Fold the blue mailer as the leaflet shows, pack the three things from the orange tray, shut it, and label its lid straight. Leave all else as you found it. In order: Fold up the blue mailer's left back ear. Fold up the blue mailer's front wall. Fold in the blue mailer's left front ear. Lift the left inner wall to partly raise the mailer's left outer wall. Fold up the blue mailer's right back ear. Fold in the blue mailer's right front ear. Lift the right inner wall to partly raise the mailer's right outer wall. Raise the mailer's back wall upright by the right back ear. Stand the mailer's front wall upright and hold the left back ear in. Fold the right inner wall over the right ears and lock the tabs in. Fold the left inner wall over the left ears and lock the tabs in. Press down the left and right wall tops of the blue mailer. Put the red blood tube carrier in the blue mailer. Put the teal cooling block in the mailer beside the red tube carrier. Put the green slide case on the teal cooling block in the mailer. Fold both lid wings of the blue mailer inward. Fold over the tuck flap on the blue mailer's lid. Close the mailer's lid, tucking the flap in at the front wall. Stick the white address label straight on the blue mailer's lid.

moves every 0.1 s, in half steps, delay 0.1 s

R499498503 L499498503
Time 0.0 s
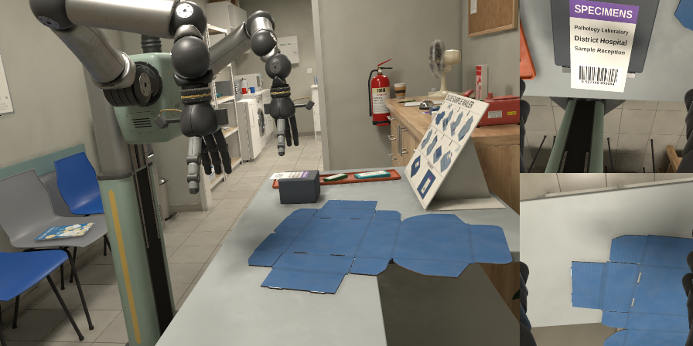C512 R468543467500600500521500598126t500425645i523574647m500574647r477574647e400451490 L513552579499600500479500402126t500576645i523426647m500426647r477426647e504457650

R499494503 L499494503
R497482503e504486498 L499484503e498488496
R497468503e504470498 L497470503e500472496
R497456503e506460498 L497456503e500460496
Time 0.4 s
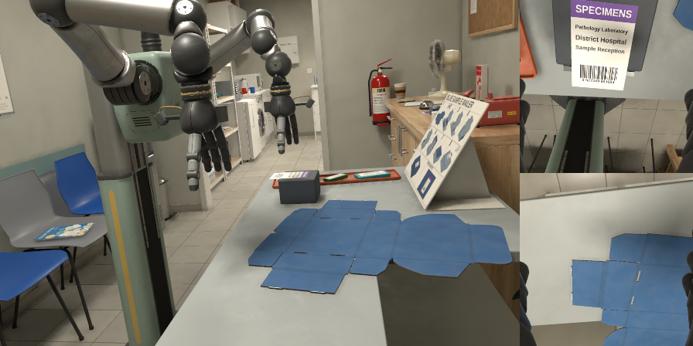C512 R469541467500600500521500598126t500425645i523574647m500574647r477574647e400450490 L513550579499600500479500402126t500576645i523426647m500426647r477426647e504456650

R497448503e504454500 L497448503e498454496
R499446503e505452502 L499446503e497454497
R498448501e505454502 L499450503e496456495
R497454503e504458500 L499454503e498460494
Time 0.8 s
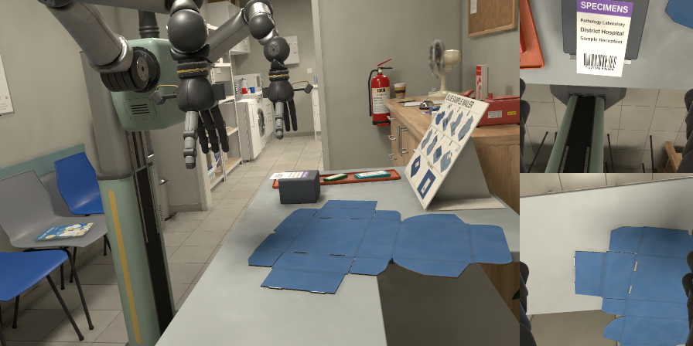C512 R469530468500600500521500598126t500425645i523574647m500574647r477574647e399440490 L513539579499600500479500402126t500576645i523426647m500426647r477426647e504446651

R497458503e504462498 L496460502e500462496
R498460501e506462498 L496462502e500464496
R498458501e506460500 L499460503e500462496
R497460503e506460500 L499458503e500462496
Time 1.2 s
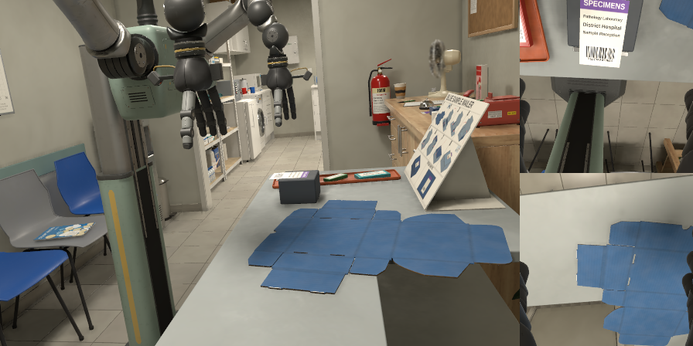C512 R468521467500600500521499598126t500425645i523574647m500574647r477574647e399431490 L513530579499600500479500402126t500576645i523426647m500426647r477426647e504437650

R498458505e504460498 L497458503e500460496
R497460503e506462498 L497462503e500462496
R499466503e507464495 L499468503e502466495
R497482503e507480495 L499482503
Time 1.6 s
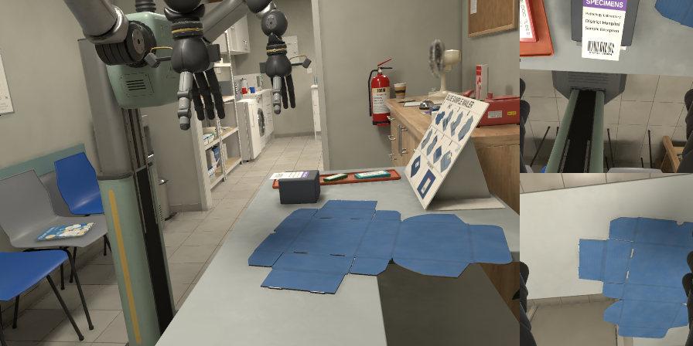C512 R468513467500600500521500598126t500425645i523574647m500574647r477574647e399422490 L513521579499600500479500402126t500576645i523426647m500426647r477426647e504428650

hold
hold
R499496503
hold
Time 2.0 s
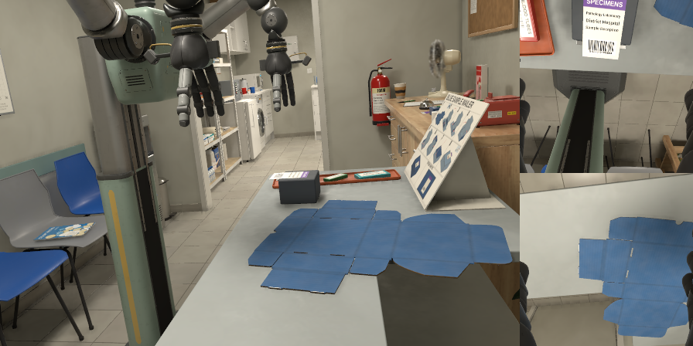C512 R469512467500600501521499598126t500425645i523574647m500574647r477574647e400419490 L513520579499600500479500402126t500576645i523426647m500426647r477426647e504425650

hold
L497498503 B501497499
B502491497
B504482494
B507472491
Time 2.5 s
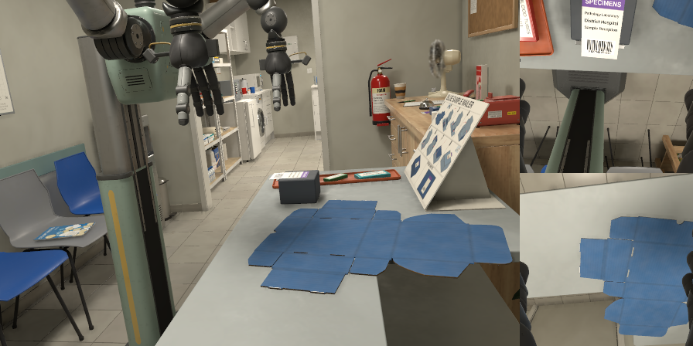C512 R468511466500600500521500598126t500425645i523574647m500574647r477574647e399419488 L513520578499600500478500402126t500576645i523426647m500426647r477426647e504425648

B509464488
B511457486
B512452484
B513447483
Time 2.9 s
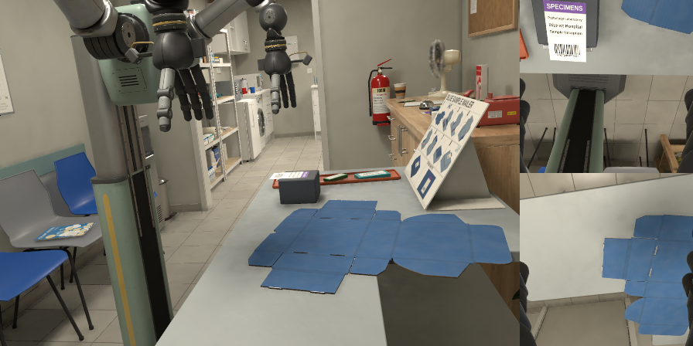C512 R463512448500600500524500597126t500425645i523574647m500574647r477574647e395419473 L512520558499600500475500403126t500576645i523426647m500426647r477426647e505425629

B513444482
B513443481
B513444481
B512447482
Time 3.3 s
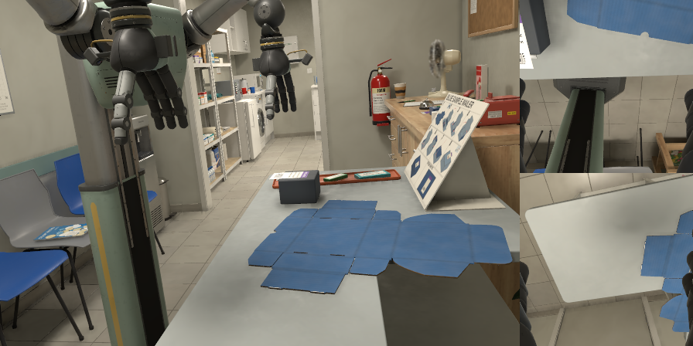C512 R453512420500600500530500595126t500425645i523574647m500574647r477574647e386419449 L508520527499600500470500405126t500576645i523426647m500426647r477426647e506425599

B512449483
B511455485
B509462488
B507470490
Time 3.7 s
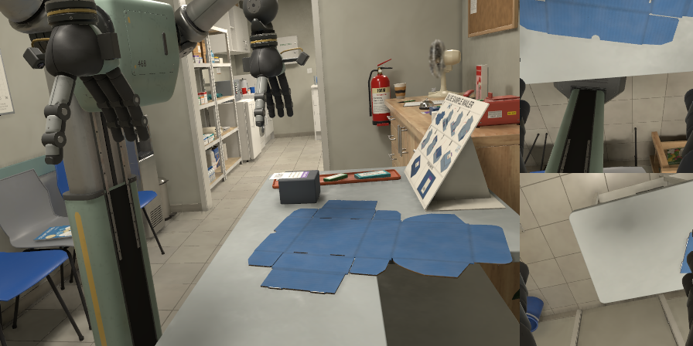C512 R442512394501600501535499594126t500425645i523574647m500574647r477574647e377419427 L503520498499600501465500406126t500576645i523426647m500426647r477426647e504425571

B506478492
B504487496
hold
hold
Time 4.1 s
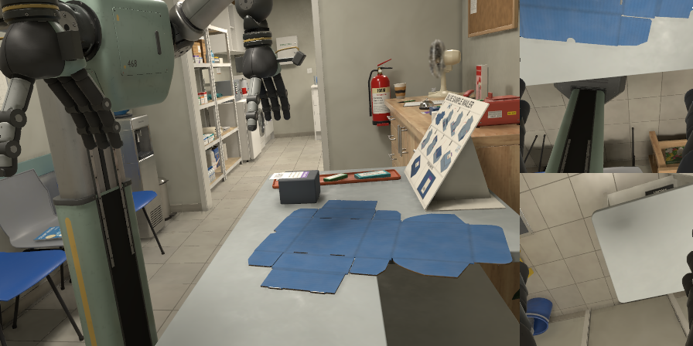C512 R437512383501600501537499593126t500425645i523574647m500574647r477574647e373419417 L500520486499600501463500407126t500576645i523426647m500426647r477426647e504425558

hold
hold
hold
hold
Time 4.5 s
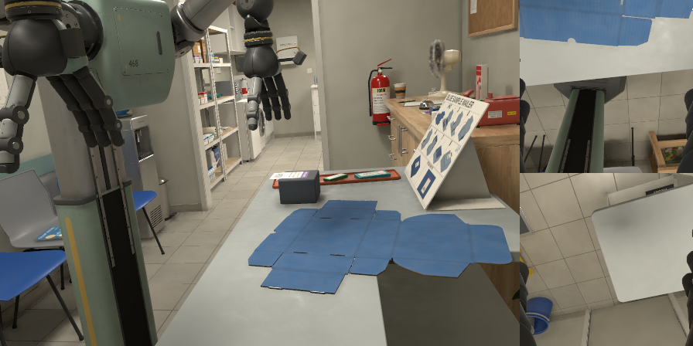C512 R438511384500600500537500593126t500425645i523574647m500574647r477574647e373419417 L501520487499600500463500407126t500576645i523426647m500426647r477426647e503425558

hold
hold
hold
R498496505 Lt500498501i500501501m500501501r500501501
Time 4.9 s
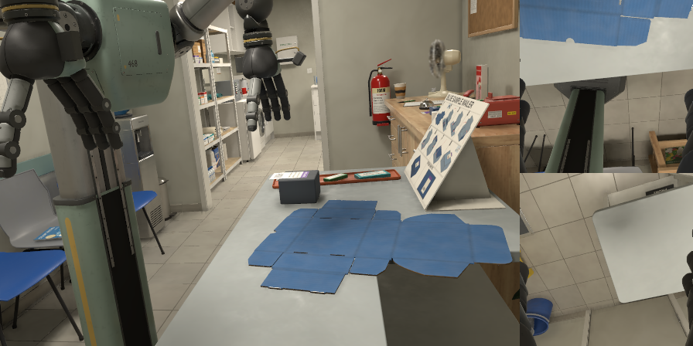C512 R438512383500600501537499593126t500425645i523574647m500574647r477574647e373419417 L500520486499600501463500407126t500576645i523426647m500426647r477426647e503425558

Lt500476509i500512505m500512505r500512505
Lt500442510i500535510m500535510r500535510
Lt500412498i500547509m500547509r500547509
Lt500404478i500546505m500546505r500546505
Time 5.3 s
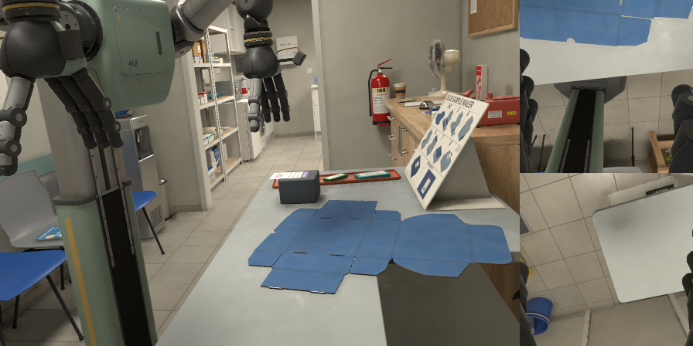C512 R438512384500600500537500593126t500425645i523574647m500574647r477574647e373419417 L500520486499600500463500407101t500557652i523438652m500438652r477438652e503425558

Li500537500m500537500r500537500
hold
Lt500485490i500508499m500510499r500508499
Lt500494495i500505495m500521494r500505495
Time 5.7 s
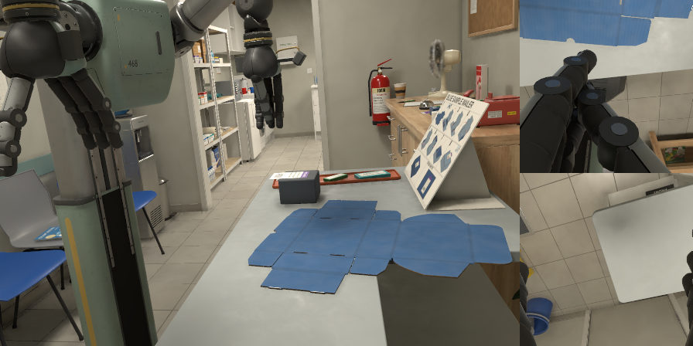C512 R438512384500600500537499593126t500425645i523574647m500574647r477574647e373419417 L500520486499600500463500407000t500479643i523486656m500468658r477486656e503425558

Lt500505499i500506483m500525481r500506483
Lt500515500i500504464m500521462r500504464
Lt500519500i500497462m500514455r500497462
Lt500519502i500491471m500517463r500491471
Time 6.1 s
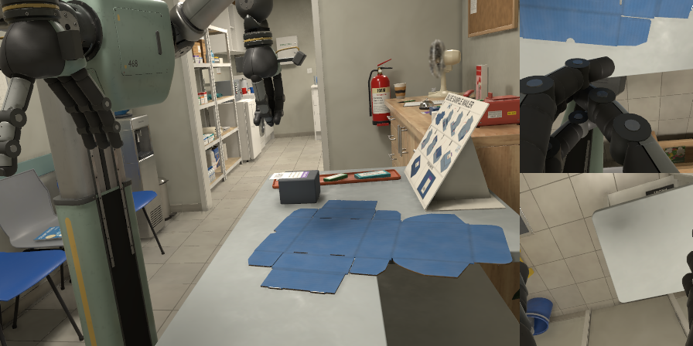C512 R438512383500600500537499593126t500425645i523574647m500574647r477574647e373419417 L500520486499600500463500407000t500483639i523498630m500472643r477498630e503425558

Lt500513502m500509479
Lt500507501m500499496
Lt500504501i500498498m500499496r500498498
Rt500502501i500499500m500499500r500499500 Lm500501496
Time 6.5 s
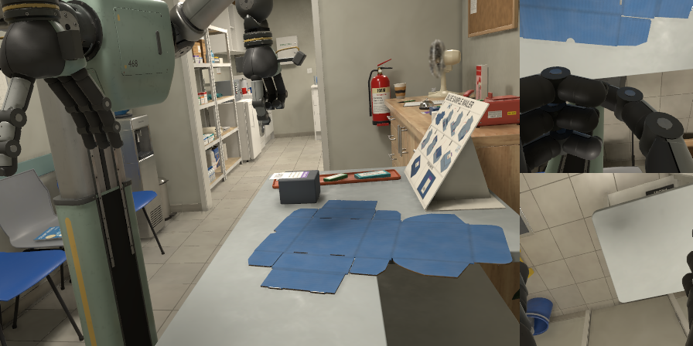C512 R438512384500600500537500593126t500425645i523574647m500574647r477574647e373419417 L500520486499600500463500407000t500500643i523490609m500486613r477490609e503425558

Rt500519507i500488505m500488505r500488505 Lt500500501
Rt500553510i500466510m500466510r500466510 Lm500501499
Rt500583501i500451509m500451509r500451509 Lt500499501m500501499
Rt500600477i500453505m500453505r500453505
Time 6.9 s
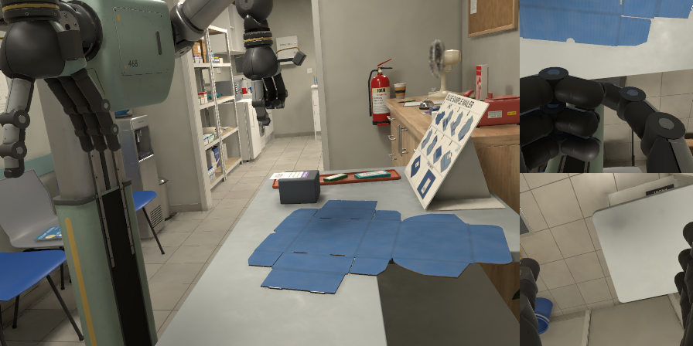C512 R438512384500600500537499593104t500441651i523562652m500562652r477562652e373419417 L500520486499600500463500407000t500501644i523489608m500487609r477489608e503425558

Rt500575474i500463500m500463500r500463500
Lm500501499
Rt500518489i500493499m500492499r500493499 Lt500499500
Rt500509493i500495495m500479494r500495495 Lm500501500
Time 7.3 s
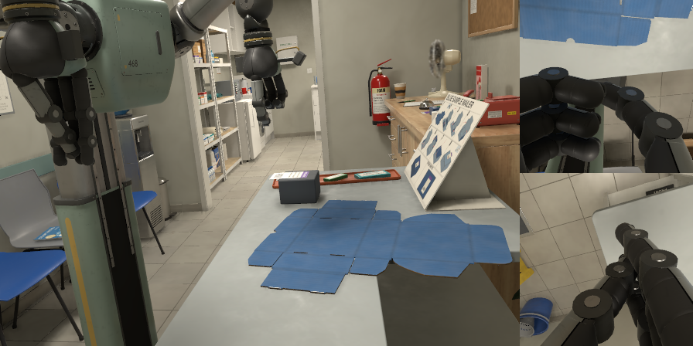C512 R438512384500600500537499593000t500521643i523512656m500532658r477512656e373419417 L500520486499600500463500407000t500501645i523489608m500488608r477489608e503425558

Rt500494500i500495482m500474481r500495482
Rt500484501i500495464m500475462r500495464
Rt500479501i500502458m500484459r500502458
Rt500482502i500509471m500484463r500509471
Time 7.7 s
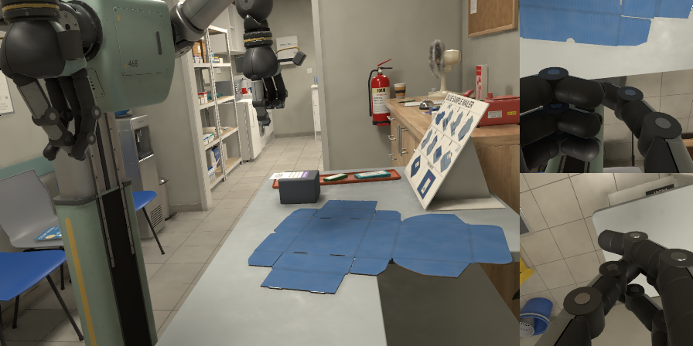C512 R438512384500600500537499593000t500519641i523502638m500527648r477502638e373419417 L500520486499600500463500407000t500500645i523489608m500489608r477489608e503425558

Rt500488502m500488473
Rt500492501i500505496r500505496
Rt500495501i500503499m500501496r500503499
Rm500500498 L509502511500488500500
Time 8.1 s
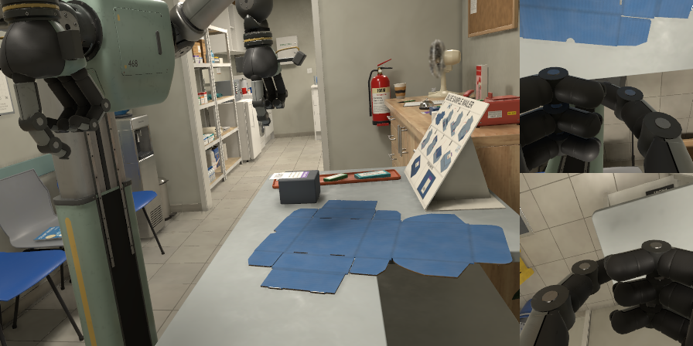C512 R438512384500600500537499593000t500502643i523510608m500513611r477510608e373419417 L500520486499600500463500407000t500500645i523489608m500489608r477489608e503425558

Rt500499501i500501500m500499499r500501500 L540512538498454501500
Rt500500501 L570522562497424503500
L581526574495412504500
Rm500499499 L584526575495408504500
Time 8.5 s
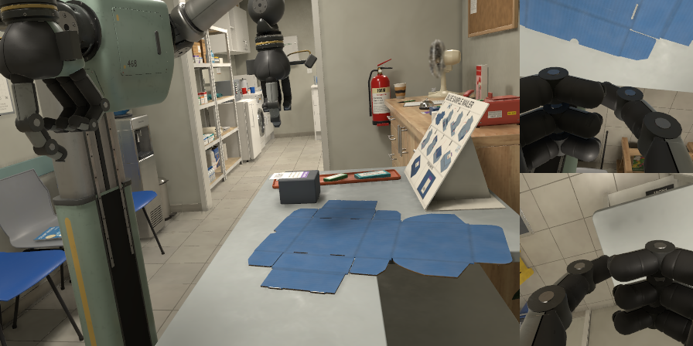C512 R437512383501600501537499593000t500498644i523511608m500513609r477511608e373419417 L508523492498600499493499400000t500500645i523489608m500489608r477489608e509429565

Rt500501500 L578524571497410503500e531524567
Rt500501501m500499499 L576528568497408503500e522516562
L574532562496408502500e520526559
L575540560497410503500
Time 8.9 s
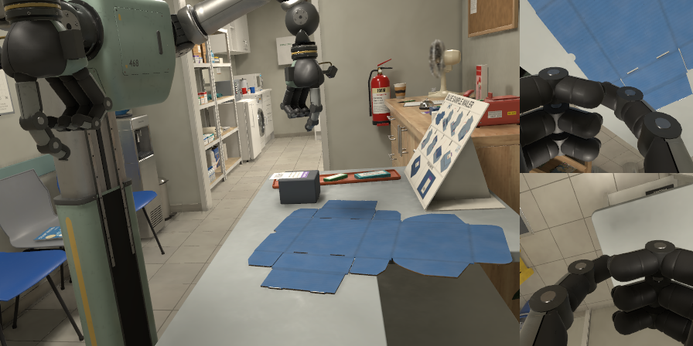C512 R438512384500600500537500593000t500499645i523511608m500512608r477511608e373419417 L527529508497600495559497420000t500500645i523489608m500489608r477489608e517435582

Rt500501500 L577548559496410506500
L575554553496410506500
L570562548496410506500
L566568544496410506500
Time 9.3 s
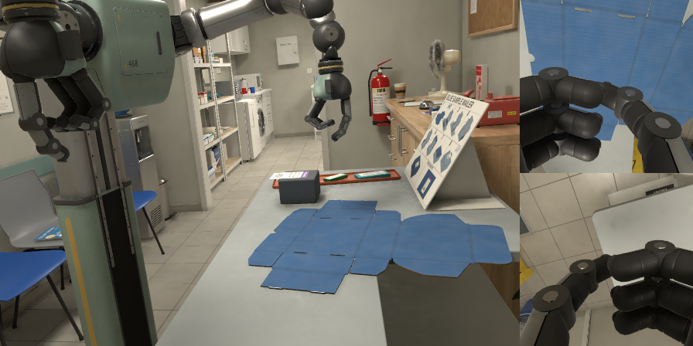C512 R438512384500600500537499593000t500500645i523511608m500512608r477511608e373419417 L544540519498600491597500476000t500500645i523489608m500489608r477489608e522446593

L564576538494410507500
L564580534494410507500
L564584534495410509500e502566495
L563584532495412509500e498562486
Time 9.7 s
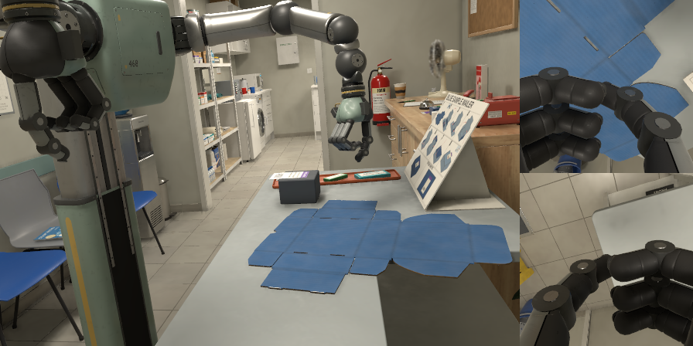C512 R437512384500600500537499593000t500500645i523511608m500512608r477511608e373419417 L559557527499599487590506544000t500500645i523489608m500489608r477489608e524461597

L562584533494410507500
L554572529496422506500
L529540518497458503500
hold
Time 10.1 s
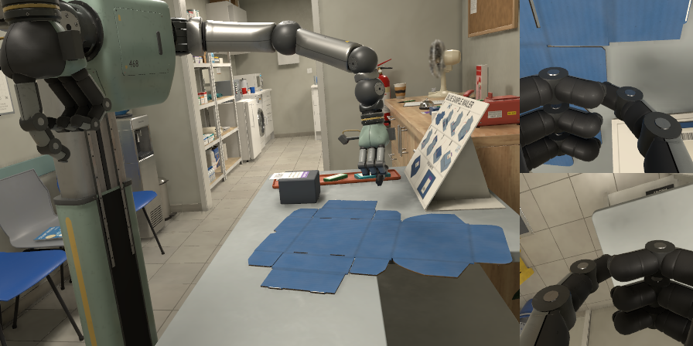C512 R438512384500600500537500593000t500500645i523511608m500512608r477511608e373419417 L573575534502599484544513589000t500500645i523489608m500489608r477489608e523475594

L498496501499498498500
R497498503 L496496502
hold
hold
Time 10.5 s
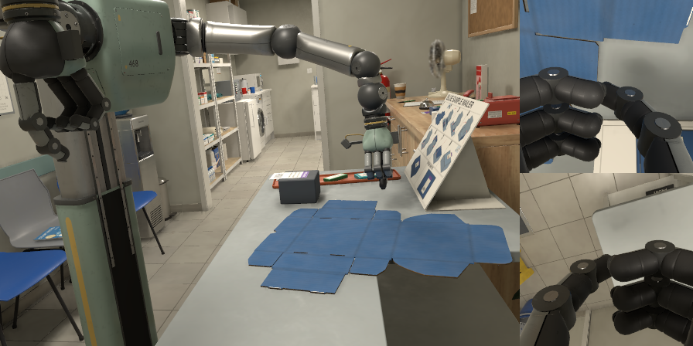C512 R437512384500600500537499593000t500500645i523511608m500512608r477511608e373419417 L574576534503599484538514591000t500500645i523489608m500489608r477489608e523476594

hold
hold
L496496502
hold
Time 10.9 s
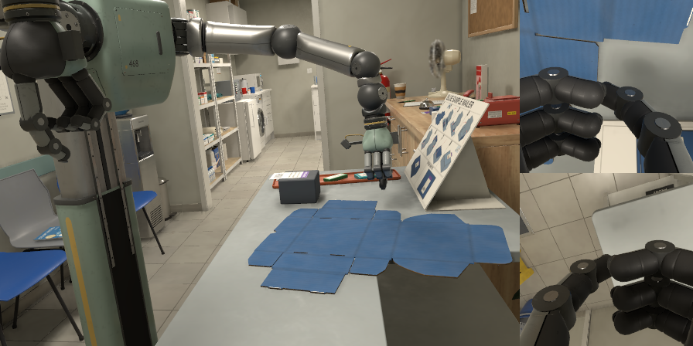C512 R438512384500600500537499593000t500500645i523511608m500512608r477511608e373419417 L574576534503599484539514591000t500500645i523489608m500489608r477489608e523476594

hold
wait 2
R499500503
R496504500501504497500
R494510496502506495500
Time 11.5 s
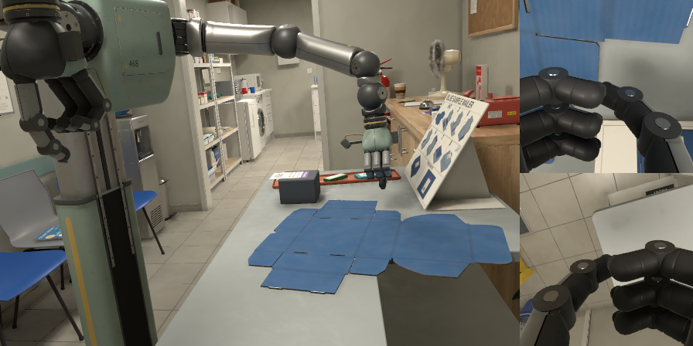C512 R438512383501600501537499593000t500500645i523511608m500512608r477511608e373419417 L573576534503599484539514591000t500500645i523489608m500489608r477489608e523476594

R493516494504508494500 L497498503
R492524492506510493500
R494530492507512491500
R495538493507514491500e481548482
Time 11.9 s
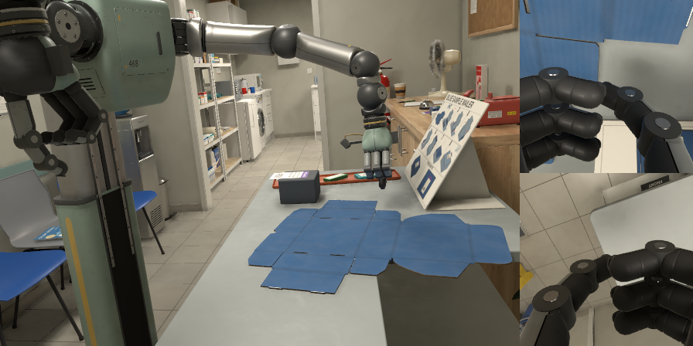C512 R437517381506600504543494590000t500500645i523511608m500512608r477511608e370424415 L573576534503599484539514591000t500500645i523489608m500489608r477489608e523476594

R496546495509516490500e481558480
R501554497511516489500e485562480
R506562500512516488500e487572479
R512572508514518487500e490580481
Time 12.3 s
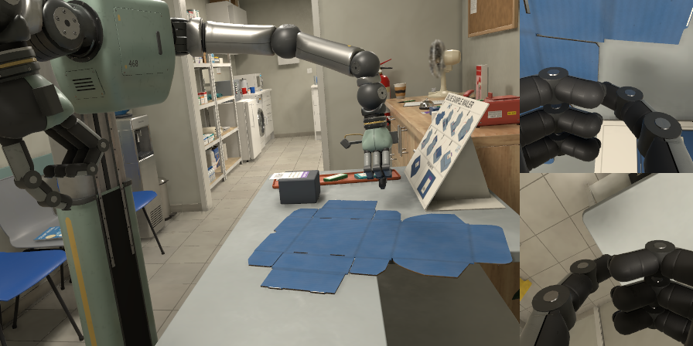C512 R437528380515598511553483583000t500500645i523511608m500511608r477511608e366435411 L573576534503599484539514591000t500500645i523489608m500489608r477489608e523476594

R521578513514518487500e495584483
R531584522515516489500e501592482
R542590532517514489500e512600482
R555590542518512490500
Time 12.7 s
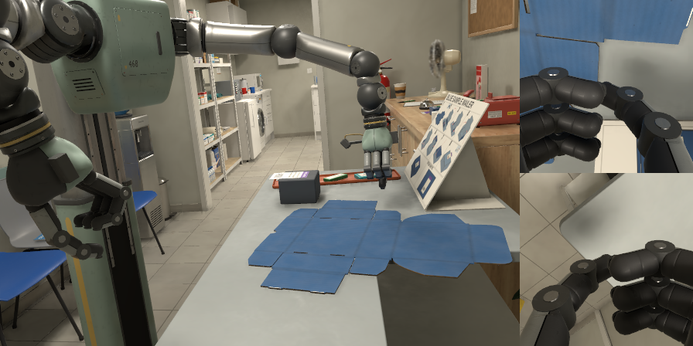C512 R444546383525595520560468573000t500500645i523511608m500511608r477511608e364453407 L573576534503599484539514591000t500500645i523489608m500489608r477489608e523476595

R568590554518510490500
R577590565517508493500e550598494
R589584573515504494500e561592500
R602574583515502494500e577586502
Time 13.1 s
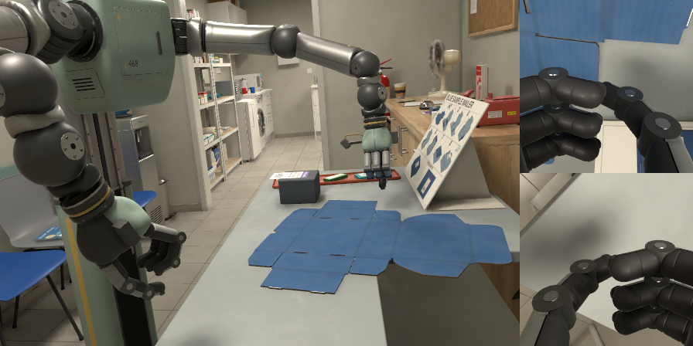C512 R460566395533589531563455563000t500500645i523511608m500511608r477511608e372475405 L573576534503599484539514591000t500500645i523489608m500489608r477489608e523476594

R605568595514498496500e586580509
R611556599509496496500e594568512
R614546606506494498500e603556517
R615534608504490498500e610546523
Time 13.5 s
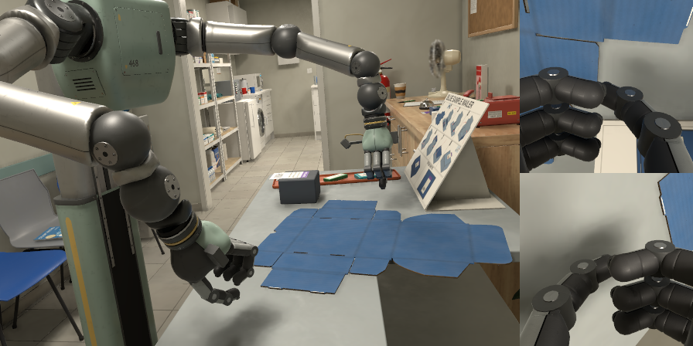C512 R484581415534585540560447560000t500500645i523511608m500511608r477511608e390492407 L573576534503599484539514591000t500500645i523489608m500489608r477489608e523476595

R613522609501488497500e612534529
R609512608497488497500e612522533
R603504604495486498500e610512538
R598496604492486497500e611502542
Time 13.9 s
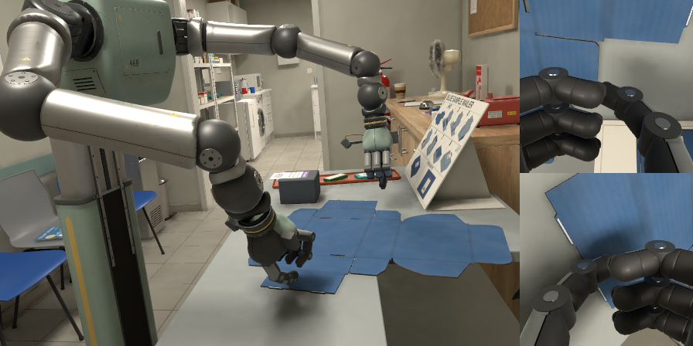C512 R510586439531584544554446565000t500500645i523511608m500511608r477511608e413499413 L574576534503599484539514591000t500500645i523489608m500489608r477489608e523476595

R591490596488486497500e601492544
R586484590487486495500e598484548
R578480582485486495500e593478550
R570474573485488495500e584476549
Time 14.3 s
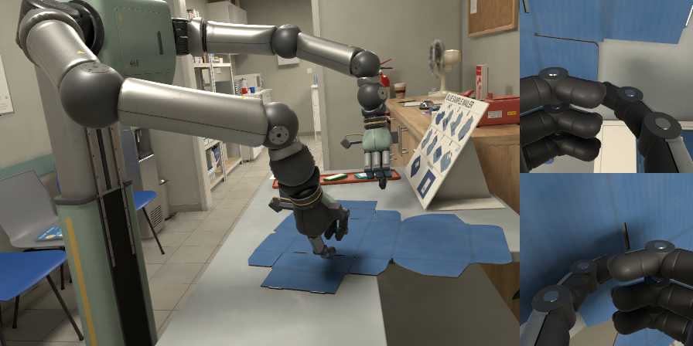C512 R530584459529587540545451575000t500500645i523511608m500511608r477511608e435498422 L574576534503599484539514591000t500500645i523489608m500489608r477489608e523476595

R561474563484488494500e572476548
R556474557484490494500e566472548
R548474547484492494500e558470545
R543474540486492493500e548474543
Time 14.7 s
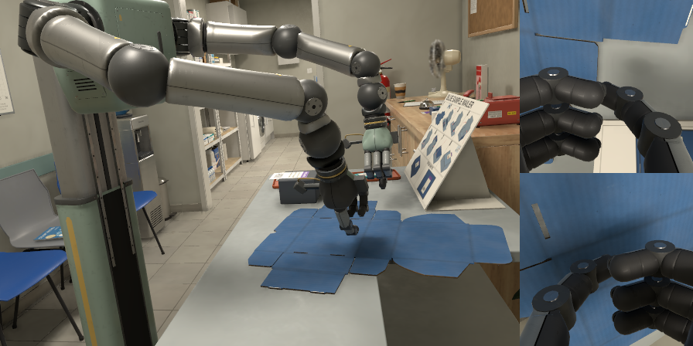C512 R543579472529590532536459584000t500500645i523511608m500511608r477511608e451492431 L574576535503599484539514591000t500500645i523489608m500489608r477489608e523476595

R534476535489492494500e540478538
R528478530490494496500e532482534
R521484519491496495500e527486528
R514486513494498496500
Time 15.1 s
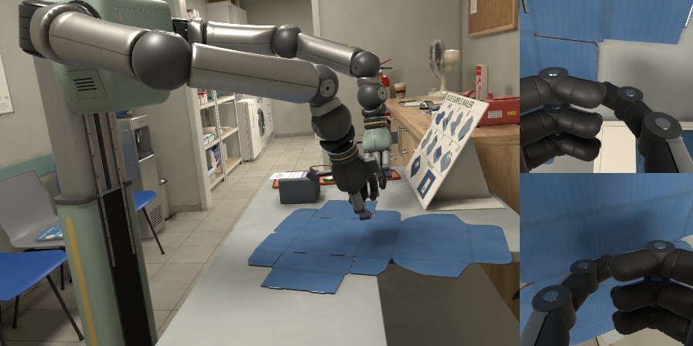C512 R551574479531591526530465589000t500500645i523511608m500511608r477511608e460487439 L574576535502599484539514591000t500500645i523489608m500489608r477489608e523476595

R506490508
hold
R498498501
hold
hold
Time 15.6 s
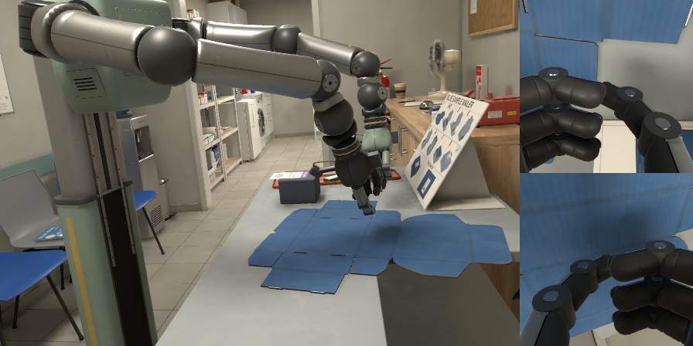C512 R553573480532592524529466590000t500500645i523511608m500511608r477511608e462485441 L574576535503599484539514591000t500500645i523489608m500489608r477489608e523476595

hold
hold
hold
R494496500
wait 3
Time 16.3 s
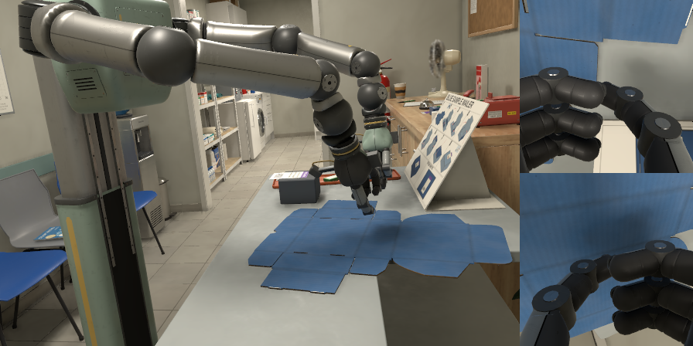C512 R553573480532592524529466589000t500500645i523511608m500511608r477511608e461485440 L574576535503599484539514591000t500500645i523489608m500489608r477489608e523476595

R497530499497498499500 L497524497
R498560496 L496552495
R498570496 L497562493500502500500
R498558496 L498552494
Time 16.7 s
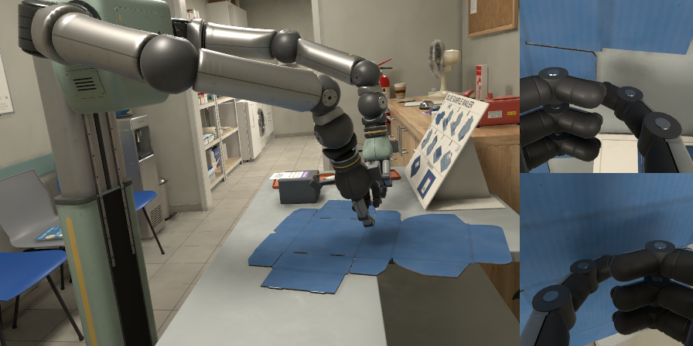C512 R553581480532592523528467590000t500500645i523511608m500511608r477511608e462489443 L573584534502599484539514591000t500500645i523489608m500489608r477489608e522479592

R496546500 L497538497499500498500
R496526500 L496522502
R494512502
R495510504t500497502 Lt500501501
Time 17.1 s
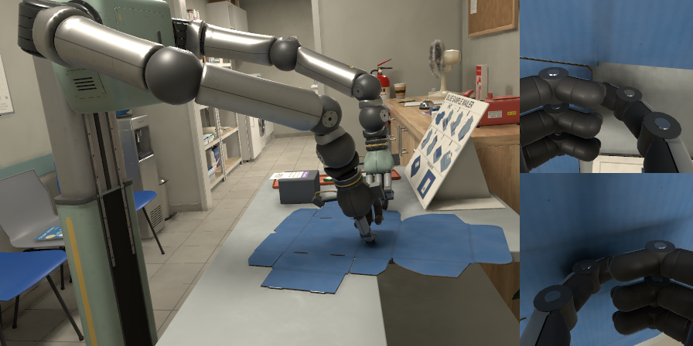C512 R553589479533592523528467590000t500503643i523511608m500511608r477511608e462494446 L574591533503599483539514591000t500499644i523489608m500489608r477489608e520485588

Rt500495502 Lt500502502
Rt500494503
Rt500493504 Lt500503502
R495508504 L495498493t500504503
Rt500492505 L493494488
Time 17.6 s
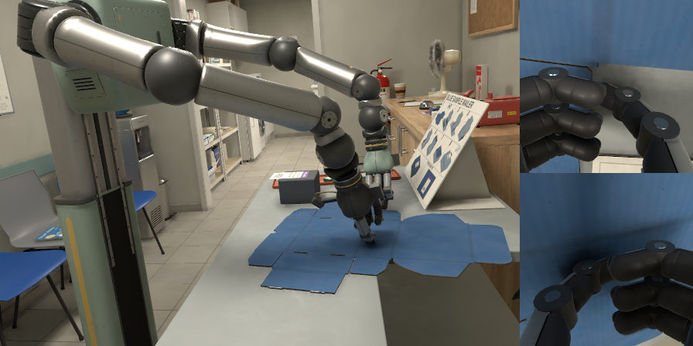C512 R553589479533592523528467590000t500504642i523511608m500511608r477511608e462494447 L574591533503599483539514591000t500498644i523489608m500489608r477489608e520485588

Rt500491505 L492494486498500501500t500504503
Rt500490505 L492498486496500502500
Rt500489506 L492498486496500502500t500502501
Rt500489506 L492500486496502502500t500501500
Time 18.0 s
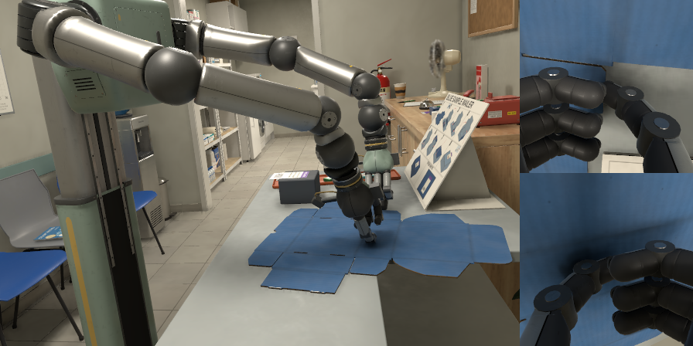C512 R553589479533591523528467590000t500503643i523511608m500511608r477511608e462494446 L573590531502598482539516591000t500502647i523489608m500489608r477489608e520485587

Rt500488506 L493500488
R496512502t500488506 L493498490t500498499
Rt500488506 L494496492498500501500t500496498
Rt500487507 L495494493t500494498
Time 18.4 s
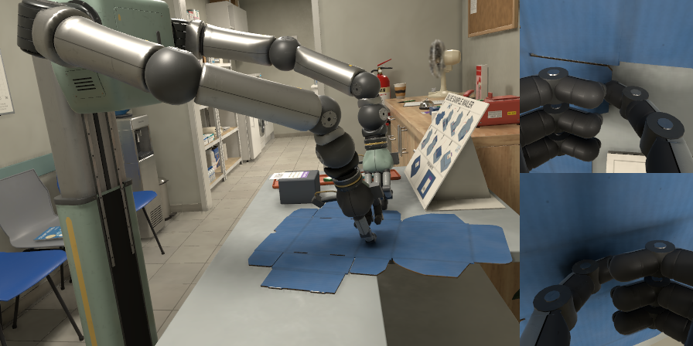C512 R553589479533591524528467590000t500503643i523511608m500511608r477511608e462494447 L572589529502598481539517590000t500506648i523489608m500489608r477489608e520485587

Rt500486507 L495490493t500493497
L495486493t500492496
Rt500485507 L494482492500500500500t500491496
L493480490502500499500t500490495
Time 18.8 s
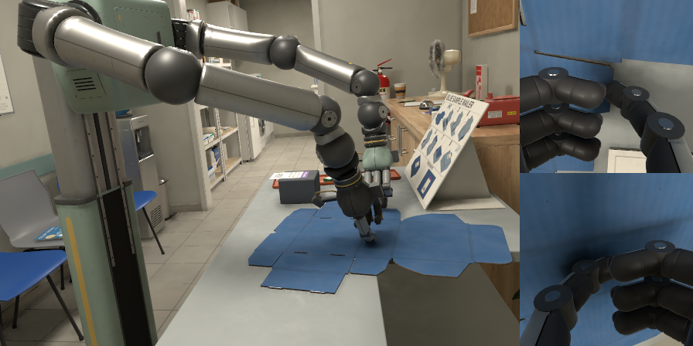C512 R553589479533591524528467590000t500503644i523511608m500511608r477511608e462494446 L572587529502598481539516591000t500506648i523489608m500489608r477489608e521483588

Rt500484507 L493478488506500498500t500489495
L491478484507500497500t500488494
Rt500483508 L490476481509500496500t500487493
L489478479510500498500t500486493
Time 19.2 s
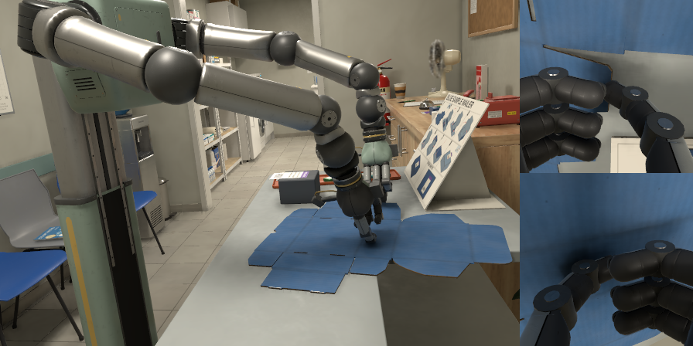C512 R553589479533591524528467590000t500502644i523511608m500511608r477511608e462494446 L572583528505599486539511591000t500505647i523489608m500489608r477489608e521481587

Rt500483508 L488480477512500497500t500486493
Rt500483507 L487482475511500495500t500486493
L486484473509500496500t500486492
Rt500482507 L486490478507500497500
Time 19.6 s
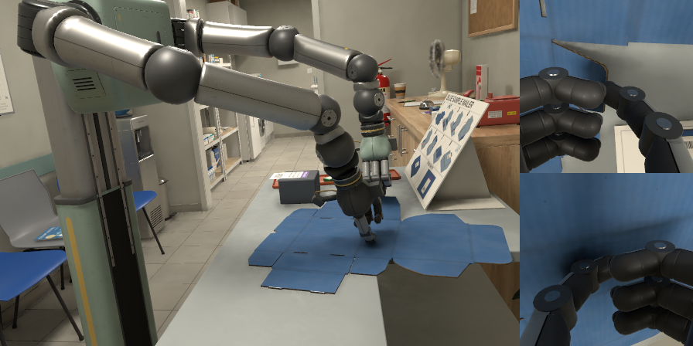C512 R553589480533591524528466590000t500501645i523511608m500511608r477511608e462494447 L571578526509600497539500592000t500502645i523489608m500489608r477489608e520477579

L488496481t500487493
L491500489
L496500502495500504500t500490495
Rt500482507 L503502516492500506500
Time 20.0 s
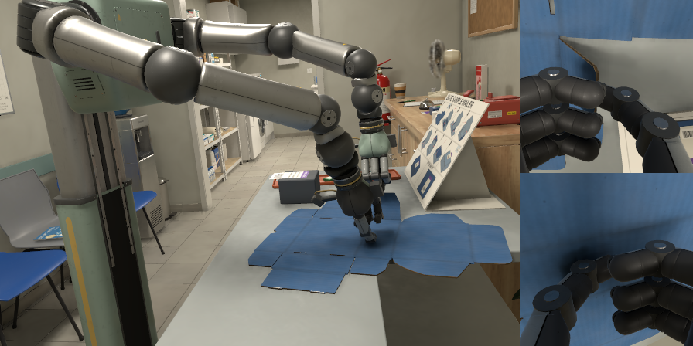C512 R553589480533591524528466590000t500501645i523511608m500511608r477511608e462494447 L570576525510600498538498592000t500495642i523489608m500489608r477489608e520476578

L510508533487502505500
Rt500481508 L515516541485502506500t500503502
L515532541485502506500t500509505
L512542529487502505500t500510506
